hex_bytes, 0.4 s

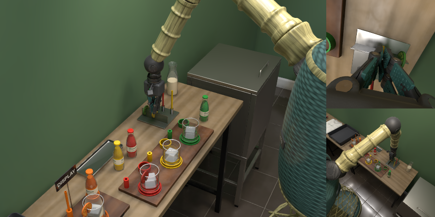R -39 1033 1494, 0 100 0, -87 0 49, 4. Base. Camera 1946, 0 57 82, 100 0 0

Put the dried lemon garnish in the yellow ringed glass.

89E78646A800800800FF9800800800
